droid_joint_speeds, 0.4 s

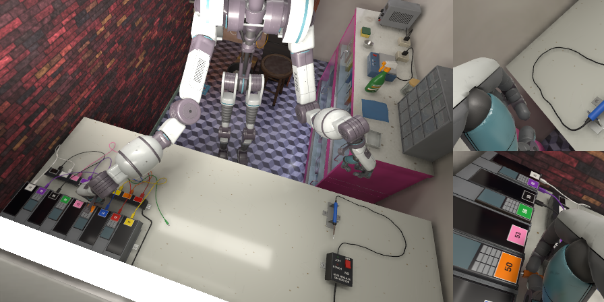R joints 67 5 57 44 -78 -72 80, 779 -678 59, 14 -5 -99, -38 -93 -1, 0, tips 19 48 132, 27 69 135, 9 56 79. L joints 30 18 9 111 -15 -111 39, 619 483 202, 0 1 -100, -50 -87 -1, 3, tips 24 -41 133, 27 -75 135, 9 -55 93. Torso joints 568. Base. Camera 1072 -109 1102, -50 2 -86, -4 100 5

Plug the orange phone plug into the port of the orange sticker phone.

[-0.02, -0.04, 0.01, 0.11, 0.02, 0.00, -0.05, 1.00, -0.020, -0.043, 0.023, -0.009, 0.047, 0.029, 0.000, 0.000, 0.000, 0.00, 0.00, 0.00, 0.01, 0.00, -0.01, 0.00, 0.98, 0.000, 0.000, 0.000, 0.000, 0.000, 0.000, 0.000, 0.000, 0.000, 0.000, 0.000, 0.000, 0.000]
